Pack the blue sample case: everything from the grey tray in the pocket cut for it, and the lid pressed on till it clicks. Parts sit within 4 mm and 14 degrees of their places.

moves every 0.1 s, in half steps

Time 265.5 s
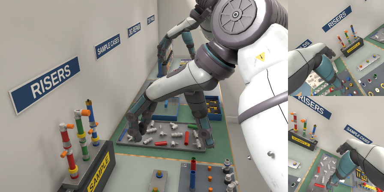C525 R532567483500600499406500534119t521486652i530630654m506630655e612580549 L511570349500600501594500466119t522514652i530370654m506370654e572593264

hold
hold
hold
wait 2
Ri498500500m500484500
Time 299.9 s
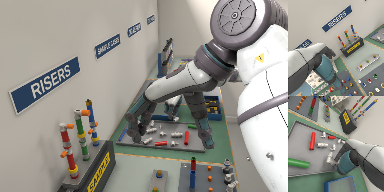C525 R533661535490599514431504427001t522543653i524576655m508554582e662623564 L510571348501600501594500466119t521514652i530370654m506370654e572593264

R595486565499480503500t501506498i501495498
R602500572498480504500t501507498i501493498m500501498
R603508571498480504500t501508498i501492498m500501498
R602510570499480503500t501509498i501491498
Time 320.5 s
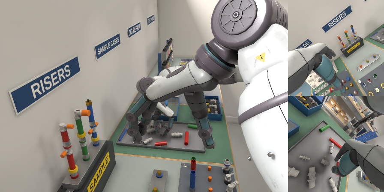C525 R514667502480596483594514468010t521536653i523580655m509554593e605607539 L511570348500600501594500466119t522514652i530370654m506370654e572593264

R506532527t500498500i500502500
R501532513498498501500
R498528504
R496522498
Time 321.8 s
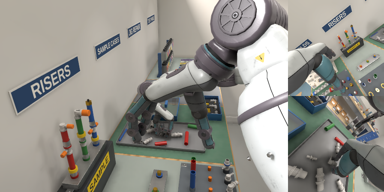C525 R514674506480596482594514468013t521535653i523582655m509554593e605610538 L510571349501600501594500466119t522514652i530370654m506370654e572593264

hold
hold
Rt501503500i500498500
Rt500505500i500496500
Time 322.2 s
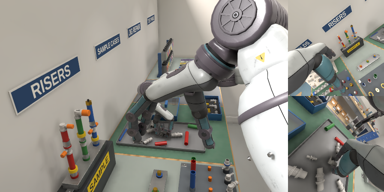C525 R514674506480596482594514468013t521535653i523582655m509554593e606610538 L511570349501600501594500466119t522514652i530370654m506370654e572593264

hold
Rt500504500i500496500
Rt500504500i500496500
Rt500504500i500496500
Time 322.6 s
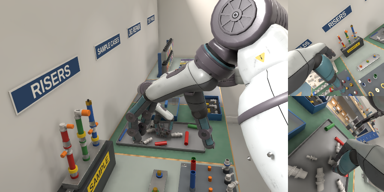C525 R514674506480596482594514468004t521541653i523577655m509554593e606610538 L511570349501600501594500466119t522514652i530370654m506370654e572593264

Rt500504500i500496500
Rt500501499i500498499m500500499
Rt501505498i501494498m500500497
Rt501510497i501490497m500499496
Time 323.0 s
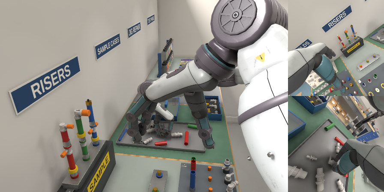C525 R515674506480596482594514468002t521542653i524575654m509554592e606610538 L511570349501600501594500466119t522514652i530370654m506370654e572593264

R500490500t501511497m500499496
R500468500i502490497m500500496
R505446504500512500500m500500496e509474518
R516432514499536498500m500500496e530474535
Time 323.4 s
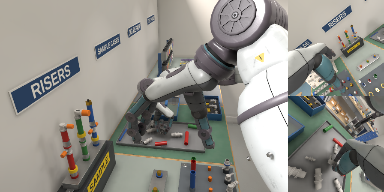C525 R515668506479596483593514465001t521543653i524575654m509554587e606607540 L510571349501600501594500466119t521514652i530370654m506370654e572593264

R531438530496556498500t501511497m500500496e558484553
R549460550493566497500e587498568
R562484562493570497500i501490497m500500496e607508574
R568498568493570497500e620510572
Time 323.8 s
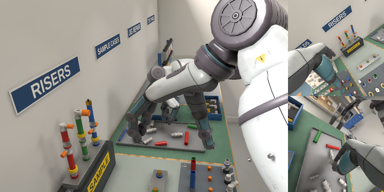C525 R524659515475597491569511428001t521543653i524575654m509554582e623606553 L511571349501600501594500466119t522514652i530370654m506370654e572594264

R565500567493570500500e626506566
R567506566493568500500m500501498e631502558
R567506566494568502500e634496552
R565504567492570503500e638492544
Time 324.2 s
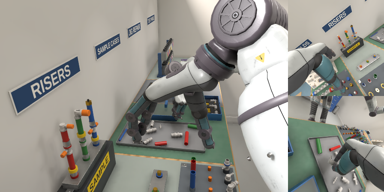C525 R537659530473596501525508404001t521543653i524575654m509555579e649606565 L510570349500600501594500466119t521514652i530370654m506370654e572593264

R565504567492570503500e638484537
R565504567493570504500e636476529
R567504566493568504500e633470521
R567504566493568504500e630464513
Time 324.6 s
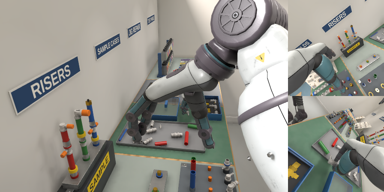C525 R551660544475596511475504403001t521543653i524575654m509555579e677601572 L511570349501600501594500466119t522514652i530370654m506370654e572593264

R565504567496570505500
R564506566497570507500
R564506566497568507500
R562504567499568506500
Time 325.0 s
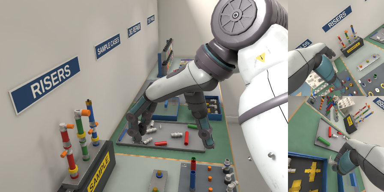C525 R563660557479596519435501424001t521543653i524575654m509555579e702592572 L511570349501600501594500466119t521514652i530370654m506370654e572593264

R562502567499568506500
R560502564500566507500
R560504564502566506500
R559504562502566506500
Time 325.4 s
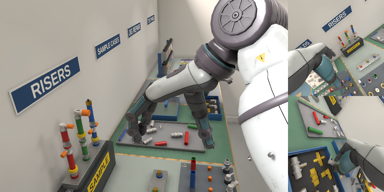C525 R578661573488595528405497469001t521543653i524575654m509555579e718583569 L511570349501600501594500466119t522514652i530370654m506370654e572593264

R558504565503566505500
R558504567503566505500
R557504566504562502500
R552504559504546502500e525492491
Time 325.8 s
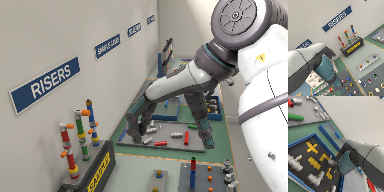C525 R591661586499595532401493516001t521543653i524575654m509555579e726577567 L511570349501600501594500466119t522514652i530370654m506370654e572593264

R542504547503528501500
R523502528503514501500
hold
hold
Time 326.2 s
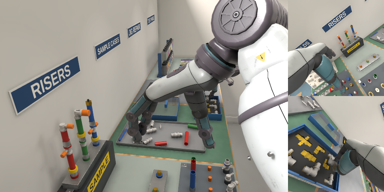C525 R597662593502594533405492529001t521543653i524575654m509555579e729576565 L511570349500600501594500466119t522514652i530370654m506370654e572593264

hold
R502516503503506501500t501509497i501491497m500501500
R507530507504512502500t501507498i501493498
R505534508504512502500t501506499i501495499
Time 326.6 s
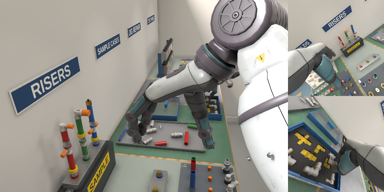C525 R597665593503594534406491533002t522543653i524575654m509555579e728577566 L511571349501600501594500466119t522514652i530370654m506370654e572593264

R503528508504510502500t501505499
R500522504t501504499i501496499m500500501
R501518502i500496499m500500502
Rt500503499m500500503
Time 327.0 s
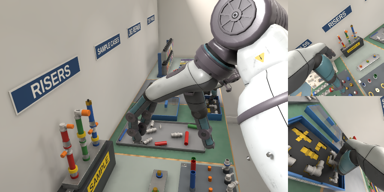C525 R597670595504593535408490537002t522543653i524576655m509555580e727579566 L510571349501600501594500466119t522514652i530370654m506370654e572593264

R501504497
R498502494i500497499m500499502
R497500492m500499502
R497500492
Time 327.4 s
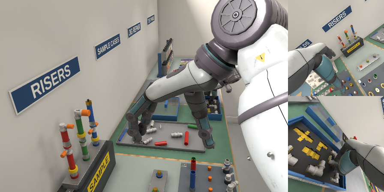C525 R597670594504593535408490537002t521543653i524576655m509555583e726579567 L511570349501600501594500466119t522514652i530370654m506370654e572593264

R497500492t502503499m500500502
hold
hold
hold
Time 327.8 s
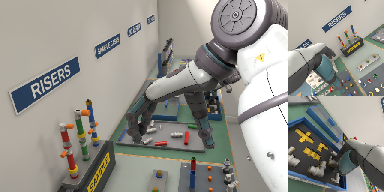C525 R597670593504593535408490537002t521542653i524576655m509555584e726579567 L511570349501600501594500466119t522514652i530370654m506370654e572593264

Rt501501500i500499500
Rt500500501i500500501
Rt500499500i500501500
hold
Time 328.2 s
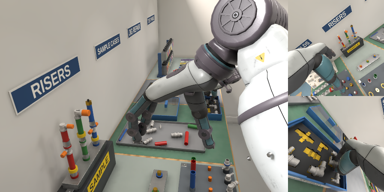C525 R597670593504593535408490537004t520541653i524576655m509555585e726579567 L511571349501600501594500466119t522514652i530370654m506370654e572593264

Rt501499499i500501499
Rt501499500i500502500
Rt501499500
Rt501499500i500501500
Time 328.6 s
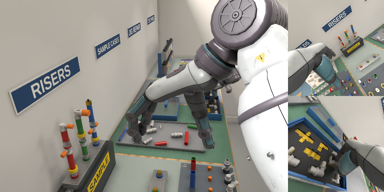C525 R597670593504593535408490537006t520540653i524578655m509555585e726579567 L511570349501600501594500466119t522514652i530370654m506370654e572593264

hold
Rt500499500i500499500
R501488497
R500468493
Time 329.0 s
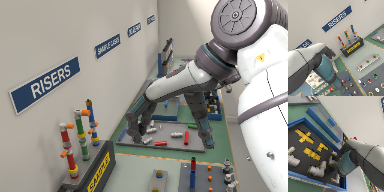C525 R597670593504593535408490537007t521539653i524578655m509555585e726579566 L510571349501600501594500466119t522514652i530370654m506370654e572593264

R489450486497496499500t500499500i499500500m500500502
R471444478496488500500i499501500m500499504
R447456463494482499500i500501500m499500506
R421478448492478498500t501499500m499499504
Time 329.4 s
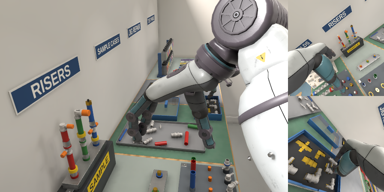C525 R591659588501594533405491530007t521538653i523578655m509554589e726578567 L511570348500600501594500466119t522514652i530370654m506370654e571593264

R404494436492474498500m500500503
R400500434492474498500m500501502
R400502434492474498500m500501502
R403500434492474498500e412542514
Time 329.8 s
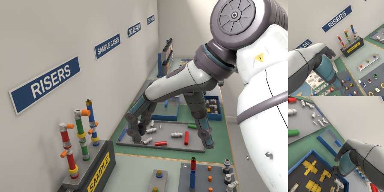C525 R570659574497596527401494512008t521537653i524578655m509554592e710589571 L510571349501600500594500466119t522514652i530370654m506370654e571593264

R403502434492474498500e409538511
R400500434492474498500e404538507
R402504433492474495500e397538502
R400502434493474497500e396532498
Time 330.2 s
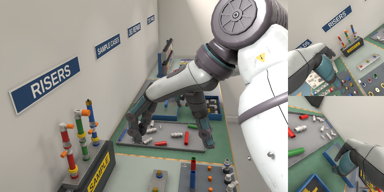C525 R549659559495598520400497493009t521537653i524578655m509554593e689597573 L511571349500600500594500466119t522514652i530370654m506370654e572593264

R400502434493474497500
R402502433492474495500
R402500433492474495500
R400502434495476496500
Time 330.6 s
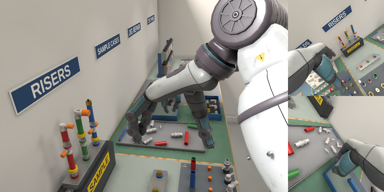C525 R528660545495599514403499474009t521537653i524578655m509554593e665603570 L511570349500600500594500466119t522514652i530370654m506370654e571593264

R400502434495476496500
R400502434494474494500e384514461
R400500434494474494500e382510455
R400500434496474493500e381510446
